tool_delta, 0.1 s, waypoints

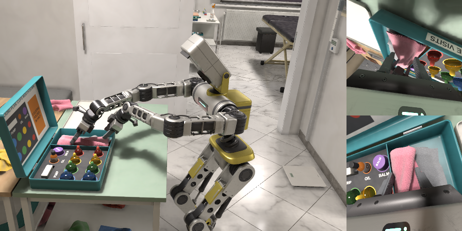R -456 889 1525, -57 81 -11, -1 13 99, 57. L -297 851 1535, -62 76 19, 0 24 -97, 50. Base. Camera 955, 2 43 90, 100 -5 0

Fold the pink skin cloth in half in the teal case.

R499498502501499501490 L499500500499500501500 B500500500
